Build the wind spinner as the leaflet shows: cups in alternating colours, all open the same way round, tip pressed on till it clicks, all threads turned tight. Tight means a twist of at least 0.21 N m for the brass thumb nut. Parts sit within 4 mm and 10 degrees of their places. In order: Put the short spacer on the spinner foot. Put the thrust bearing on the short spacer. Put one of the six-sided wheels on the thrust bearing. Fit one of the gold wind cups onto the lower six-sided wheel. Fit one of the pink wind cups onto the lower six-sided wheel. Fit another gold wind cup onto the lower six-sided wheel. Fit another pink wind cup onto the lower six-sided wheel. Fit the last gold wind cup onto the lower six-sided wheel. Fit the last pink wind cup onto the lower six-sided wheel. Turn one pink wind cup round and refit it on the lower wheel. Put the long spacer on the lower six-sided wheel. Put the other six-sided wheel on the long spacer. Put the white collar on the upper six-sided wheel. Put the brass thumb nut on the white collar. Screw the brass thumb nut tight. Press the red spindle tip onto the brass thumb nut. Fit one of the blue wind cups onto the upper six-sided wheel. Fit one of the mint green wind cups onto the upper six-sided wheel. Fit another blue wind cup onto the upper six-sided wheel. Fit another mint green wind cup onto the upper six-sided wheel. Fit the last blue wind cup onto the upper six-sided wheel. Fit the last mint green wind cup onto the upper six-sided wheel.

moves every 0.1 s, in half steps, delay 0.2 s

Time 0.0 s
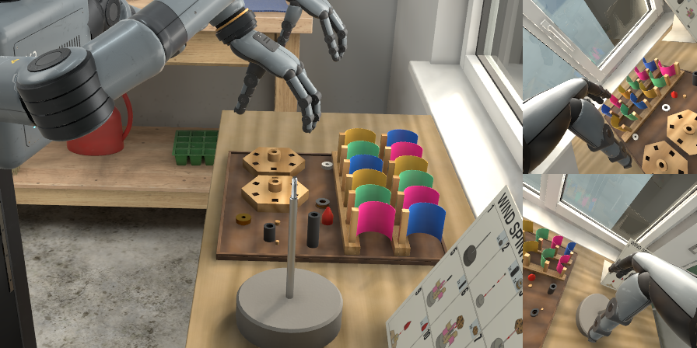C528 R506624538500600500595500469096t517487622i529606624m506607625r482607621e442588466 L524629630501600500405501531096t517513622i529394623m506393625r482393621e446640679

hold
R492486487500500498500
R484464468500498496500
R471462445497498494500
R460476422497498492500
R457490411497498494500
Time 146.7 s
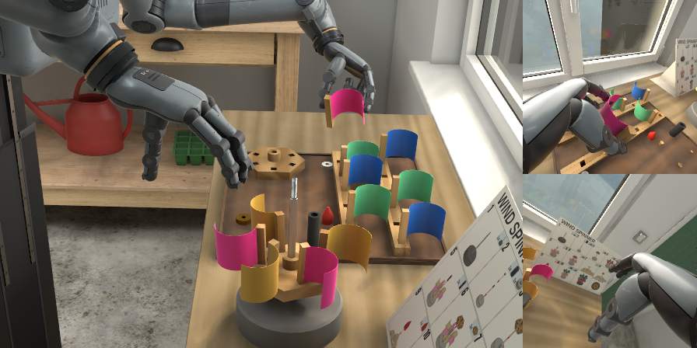C528 R480607457521598494593478471096t517487622i529606623m506607625r482607621e366532451 L544654623482573434403497524048t517497624i527410625m506455564r487458557e440619662

L490548552469488512500
L493574539475490509500
L495592529481492506500
L496584515487494506500t501486500r500499499
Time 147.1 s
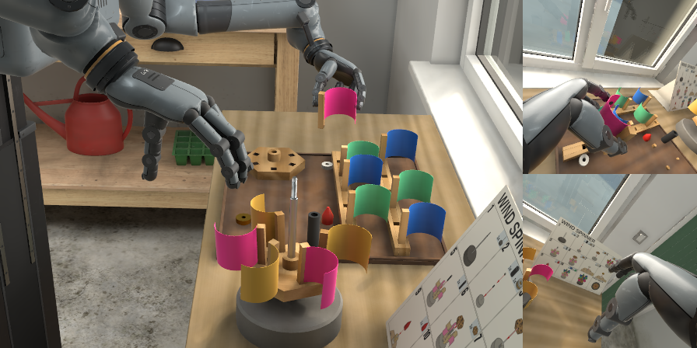C528 R480607457521598494593478471096t517487622i529606623m506607625r482607621e366532451 L541661635483553417402494516048t517497624i527410625m506455564r487458557e439621660

L497566506492496503500
L498538502
hold
hold
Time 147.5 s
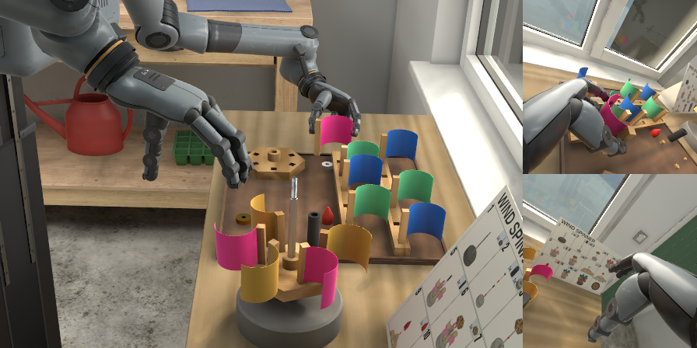C528 R480607457521598494593478471096t517487622i529606623m506607625r482607621e366532451 L541676637484544412401492513048t516497624i527410625m506455564r486457556e446624654

hold
hold
hold
L498512500504502502500
L496522498506502503500
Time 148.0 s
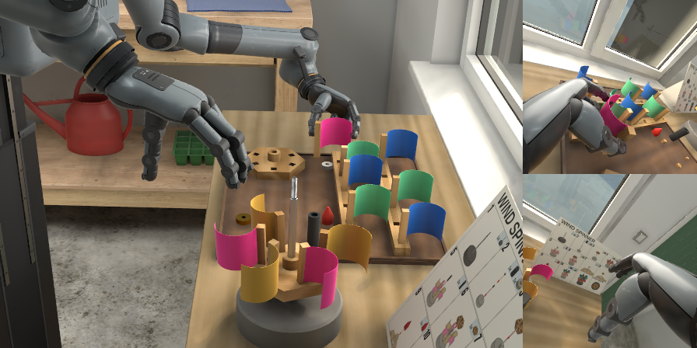C528 R480607457521598494593478471096t517487622i529606623m506607625r482607621e366532451 L541678637485545412401492513048t516497624i527410625m506455564r486457556e447624654

L496524498506500503500
L496524498506500501500
L496518498
L498512498
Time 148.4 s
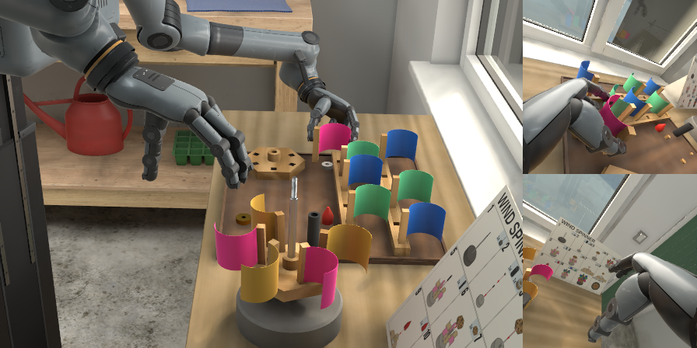C528 R480607457521598494593478471096t517487622i529606623m506607625r482607621e366532451 L540682637483547414401490514048t516497624i527410625m506455564r486457556e447625653

L500510500
L500508500
hold
L498504500
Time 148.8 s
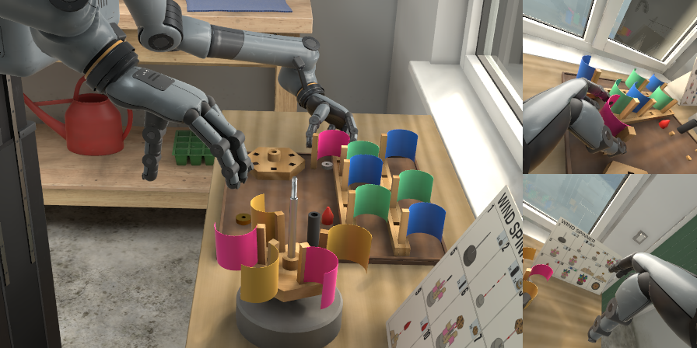C528 R480607457521598494593478471096t517487622i529606623m506607625r482607621e366532451 L540685637483549414401490514048t516497624i527410625m506455564r486457556e448625653

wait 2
Lt500493500i499507500
L498502500t499500500i500501500
Lt500501500i500499500
Lt500502500i500499500
Lt500502500i500498500
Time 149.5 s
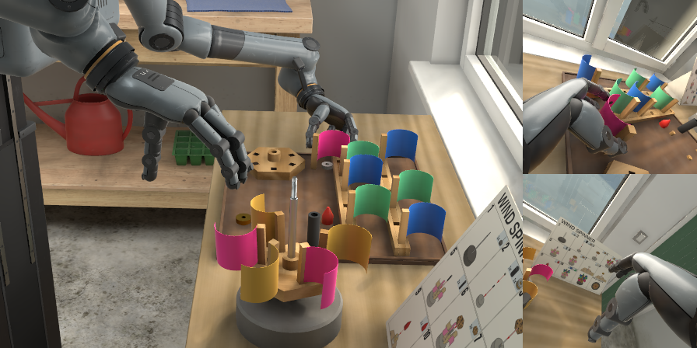C528 R480607457521598494593478471096t517487622i529606623m506607625r482607621e366532451 L540685637483549414401490514049t517498624i528409625m506455564r486457556e449625653

Lt500503500i500498500
Lt500507500i501493500m500501504r500502504
Lt500507500m500501507r500503506
Lm500501507r500502508
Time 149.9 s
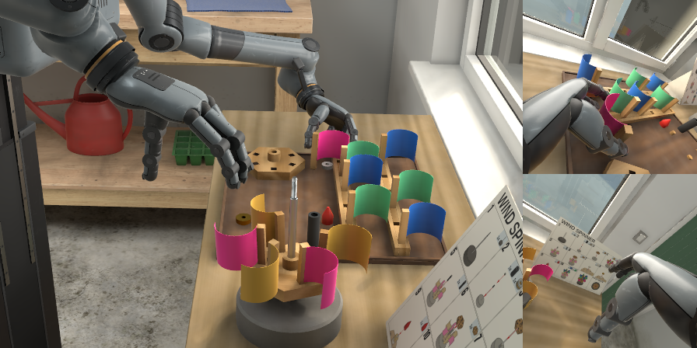C528 R480607457521598494593478471096t517487622i529606623m506607625r482607621e366532451 L539685637483549414401490514054t517501624i528406625m506455564r486457556e448625652

Lm500500506
Lm500500504r500500504
Lm500500503
Lr500500502
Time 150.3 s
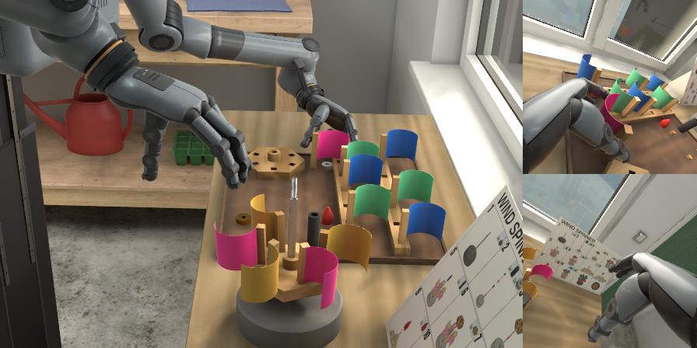C528 R480607457521598494593478471096t517487622i529606623m506607625r482607621e366532451 L539685637483549414401490514062t517507624i528400625m506457572r487460564e448625652

hold
L502496504
L503492512
L505486524
L506482534
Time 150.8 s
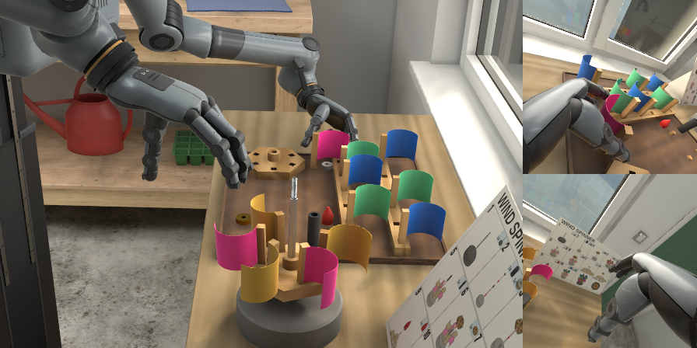C528 R480607457521598494593478471096t517487622i529606623m506607625r482607621e366532451 L540685638483549414401490514062t517507624i528400625m506457574r487460567e448625653

L509476537502502500500
L509470537
L505460528506508497500
L501446508511518495500
